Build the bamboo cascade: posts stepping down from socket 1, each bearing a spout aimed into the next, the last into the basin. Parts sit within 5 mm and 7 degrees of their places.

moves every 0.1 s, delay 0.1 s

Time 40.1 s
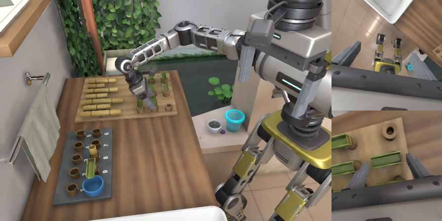C540 R485676480547588505511500401083e520612512 L547569345500600500446500584110e615537342

R500500500
hold
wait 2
R500483500
R500467500500502500500
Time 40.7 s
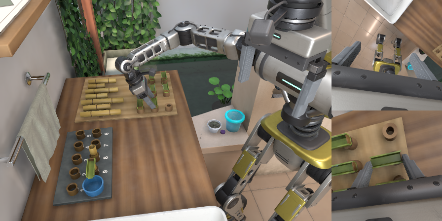C540 R485677480547588505511500401067e519612512 L547569345500600500446500584110e615537342

R500468496500509500500
R501477491500515500500
R500484485500518500500
R499488482500519500500
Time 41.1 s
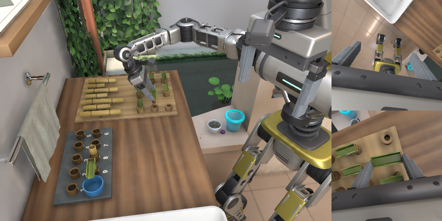C540 R485664478547588500499500400067e521609514 L547569345500600500446500584110e615537342

R498491479500520500500
R497493478499519500500
R496494477499519500500
R495495477500519500500
